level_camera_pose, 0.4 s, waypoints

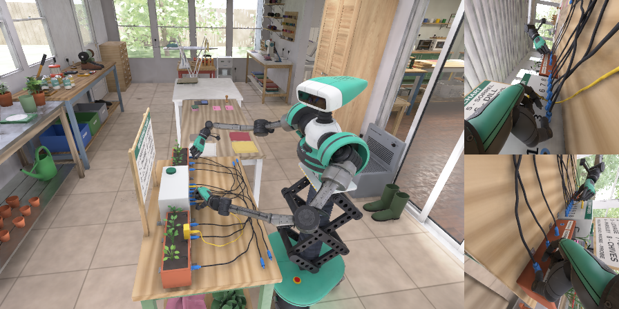R -234 815 1404, -68 73 1, 16 17 -97, 11, tips 19 29 106, 18 66 108, 7 44 66, -10 42 58, -22 40 52. L -160 810 961, -75 64 19, 12 41 -90, 12, tips 20 -27 106, 18 -65 108, 6 -44 66, -10 -41 57, -22 -41 52. Base. Camera 864, 1 49 87, 100 -3 0
R442704601432573501516517403011t500500500i500500500m500500500r500500500l500500500 L460702490425564519512541410012t500500500i500500500m500500500r500500500l500500500 B500500500

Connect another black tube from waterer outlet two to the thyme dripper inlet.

R457698600435575515493514401013t498498499i499501500m499499507r500498506l501499506 L480686489426565515517540410013t498500500i500498500m500501507r500501506l501501508
